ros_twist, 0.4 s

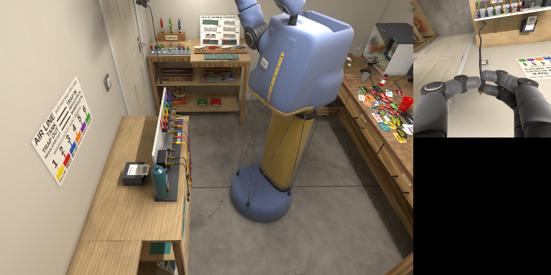R 690 -414 1664, 32 -26 -91, 63 77 0, 1, tips 0 -14 160, 15 7 161, -15 13 162. Base. Camera 1110 969 2076, -36 -63 -69, -87 49 0

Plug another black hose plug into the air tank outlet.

twist: {linear: {x: -0.001, y: 0.001, z: 0.001}, angular: {x: 0.00, y: 0.00, z: 0.00}}
gripper: {position: 0.000}
thumb: {thumb_x: 0.000, thumb_y: 0.000, thumb_z: 0.000}
index: {index_x: 0.000, index_y: 0.000, index_z: 0.000}
middle: {middle_x: 0.000, middle_y: 0.000, middle_z: 0.000}
cmd_vel: {linear: {x: -0.001, y: 0.302}, angular: {z: -0.315}}
